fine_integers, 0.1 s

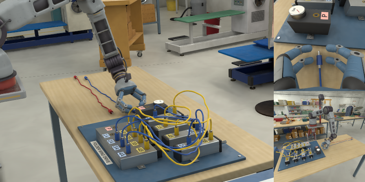R 720 9 9, 8 -73 -68, -99 -11 1, 32, tips 18 -24 131, 18 24 131, -18 24 131, -18 -24 131. Base. Camera 151 -1615 661, 32 89 -31, 93 -36 -7
71957,923,938,18451,-16399,7994,3224,1842,-2443,13091,1842,2381,13080,-1842,2383,13052,-1842,-2390,13075,0,0,0

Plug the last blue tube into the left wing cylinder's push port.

71957,923,1639,18450,-16400,7994,3216,1842,-2436,13092,1842,2436,13072,-1842,2372,13073,-1842,-2419,13087,1,8,0
